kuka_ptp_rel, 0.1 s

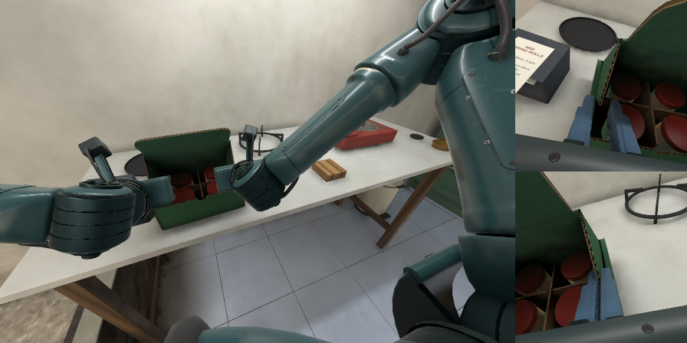R joints 131 23 -130 132 -141 73 126, 486 -93 113, 90 2 -44, 1 -100 -2, 2. L joints 117 32 -110 135 -134 87 111, 460 98 122, 85 3 -52, 4 -100 1, 19. Torso joints 250. Base. Head -19 36. Camera 112 -29 374, 77 -27 -58, -33 -94 0

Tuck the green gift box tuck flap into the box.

R: GRIP(0.5)
L: PTP_REL {A1 0.77, A2 1.19, A3 1.13, A4 0.53, A5 2.74, A6 -0.64, A7 -2.12}
